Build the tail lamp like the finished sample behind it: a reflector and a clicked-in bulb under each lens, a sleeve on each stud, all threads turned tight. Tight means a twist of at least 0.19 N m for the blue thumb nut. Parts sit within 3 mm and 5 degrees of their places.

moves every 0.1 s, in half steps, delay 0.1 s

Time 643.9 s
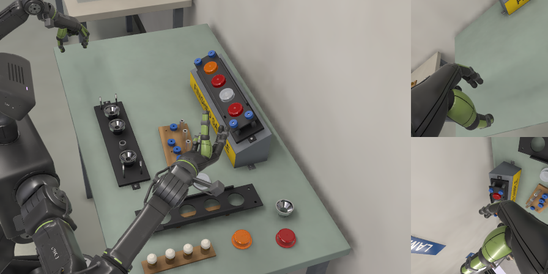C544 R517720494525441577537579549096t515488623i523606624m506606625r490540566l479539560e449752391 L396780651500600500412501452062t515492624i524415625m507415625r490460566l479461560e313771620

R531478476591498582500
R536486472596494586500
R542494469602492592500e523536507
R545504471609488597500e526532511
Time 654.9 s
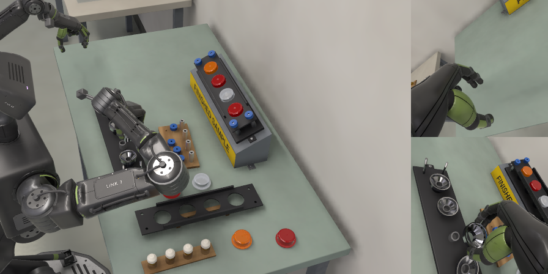C544 R451788556501600500544500590046t515516624i524577625m507576625r490542556l478542551e490745473 L396780652500600500412500452062t515492624i524415625m507415625r490460566l479461560e313771620

R482496505
R496498501
hold
hold
hold
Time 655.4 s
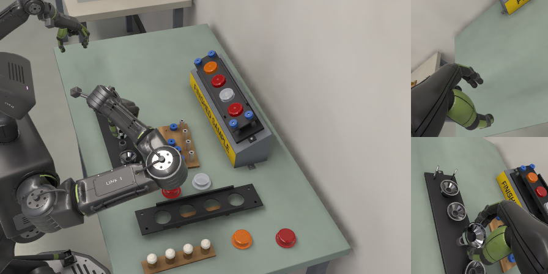C544 R448787558500600500542500591046t515516624i524577625m507576625r490542556l478542551e489744477 L396780651500600500412500452062t515492624i524415625m507415625r490460566l479461560e313771620

hold
hold
R501498496
Rt500518497m500492498r500501500
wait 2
R501518496499500497500
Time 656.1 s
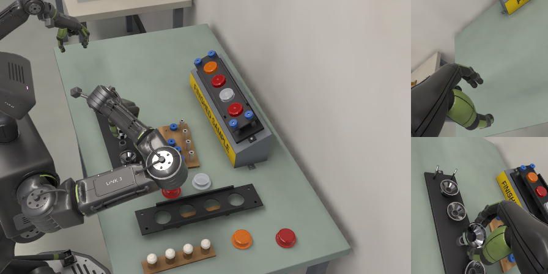C544 R448787558500600500542500591046t514516624i524577625m507576625r490543556l478542551e489745477 L396780651500600500412500452062t515492624i524415625m507415625r490460566l479461560e313771620

R501536496
R499544497499500497500e503516509
R499542497e501512509
R501536498
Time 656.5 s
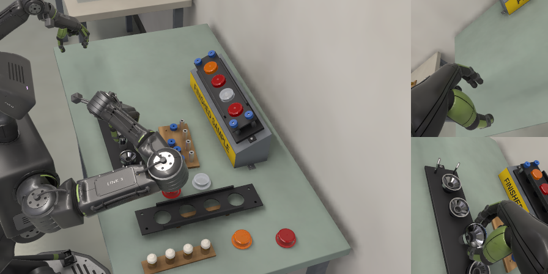C544 R448794558501600499542500591046t514516624i524577625m507576625r490543556l478542551e489747478 L396780651500600500412500452062t515492624i524415625m507415625r490460566l479461560e313771620

R501530498
R501518498
hold
hold
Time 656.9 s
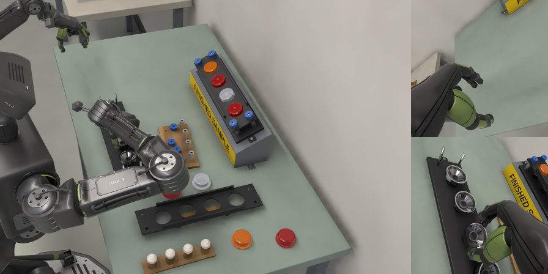C544 R448801558502600499542500591046t514516624i524577625m507576625r490543556l478542551e490750479 L396780651500600500412500452062t515492624i524415625m507415625r490460566l479461560e313771620

R499498496t501514498i499493499m500494499
R501496496t500505500i500498500m500498500
R501494498t500499500i500501500m500501500
R501490498t500497500i500503500m500503500
R502476494t500495500i500505500m500505500
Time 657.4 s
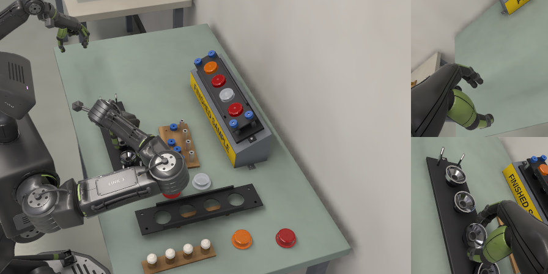C544 R448800558502600499542500591049t514514625i524578625m507578625r490543556l478542551e490750478 L396780651500600500412500452062t515492624i524415625m507415625r490460566l479461560e313771620

R510464489500502500500t501493500i500507500m500508500r500500503l501498504
R534460467500512500500t501495500i500505500m500506500r500499504l500499503
R558462445501524503500t501498500m500503500r500498507l501498506
R571470431501532503500l500499503
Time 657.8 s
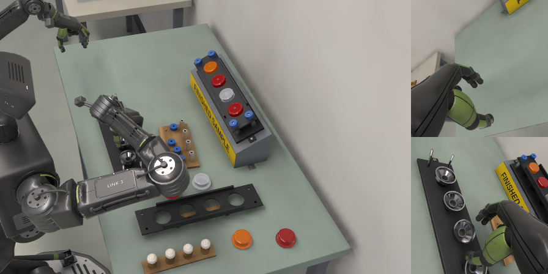C544 R453793553501600499547500588063t515508625i524585625m507585625r490542559l478541554e490747474 L396780652500600500412500452062t515492624i524415625m507415625r490460566l479461560e313771620

R577478426501536503500t500506500i500493500m500494500r500499505l501499505e501494412
R579484427500536500500t500512500i500487500m500488500e499498413
R579490427500534500500t500511500i500489500m500489500e494506416
R579494427500534500500t500504499i500499500m500498499
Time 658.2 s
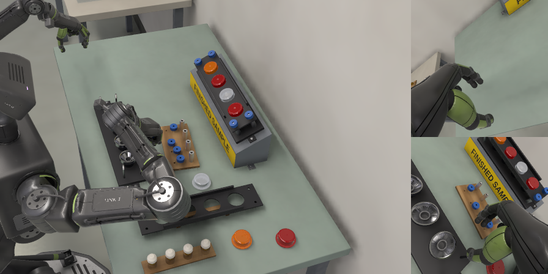C544 R470789537500600500568500573046t515516625i524576625m507577626r490540565l479539559e491747454 L396780651500600500412501452062t515492624i524415625m507415625r490460566l479461560e313771620

R577494424498534499500t500502500i500499500m500498500
R578494422498536499500t500502500i500498500m500497500
R574496421500536500500t500509499i499493499m499493499r500500498l500500498
R567498417500534500500t500503500i500499500m500498500r500500501l501500500
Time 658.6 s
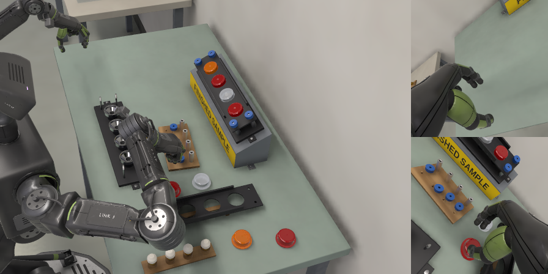C544 R487788521499600500585500552038t515520624i524573625m507573625r490540566l479539559e488750437 L396780651500600500412501452062t515492624i524415625m507415625r490460566l479461560e313771620

R561498410498534499500t500499500m500501500r500500501l500500501e472514432
R552500405498534499500l500500501e467514428
R545502401501534498500e460520428
R543504400499534497500m500501500
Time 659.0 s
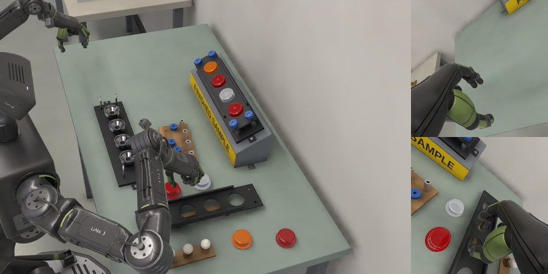C544 R499788502499600500596501529036t515521624i524572625m506572625r490540566l479539560e482754421 L396780651500600500412500452062t515492624i524415625m507415625r490460566l479461560e313771620

R543502400498534499500
R543502400500534500500
R540504402500534500500
R539504405498534499500
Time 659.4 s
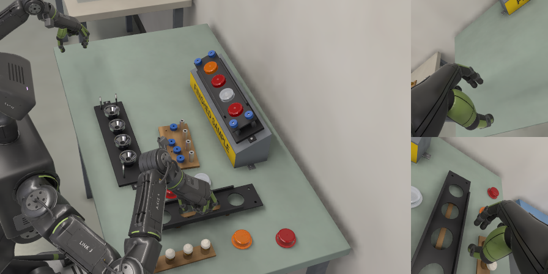C544 R508789480500600501600500504037t515521624i524573625m506573625r490540566l479539560e472760407 L396780651500600500412501452062t515492624i524415625m507415625r490460566l479461560e313771620

R537502413498530499500
R527502435500522500500
R518502458500516500500
R509500480
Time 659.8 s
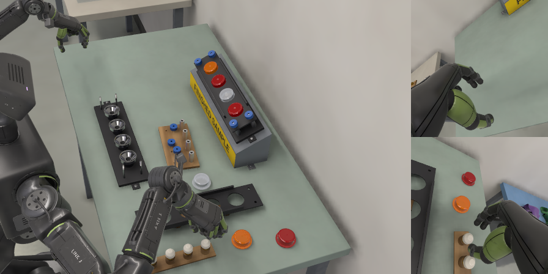C544 R515789464500600501599500484037t515521624i524573625m506573625r490540566l479539560e465764399 L396779651500600500412501452062t515492624i524415625m507415625r490460566l479461560e313771620

hold
hold
hold
hold
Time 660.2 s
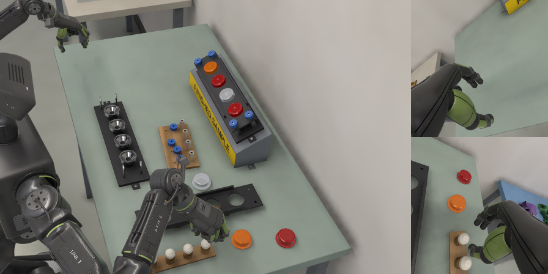C544 R515789462500600500598500482037t515521624i524573625m506573625r490540566l479539560e464765398 L396780651500600500412501452062t515492624i524415625m507415625r490460566l479461560e313771620

hold
R501500503
hold
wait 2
R499512502
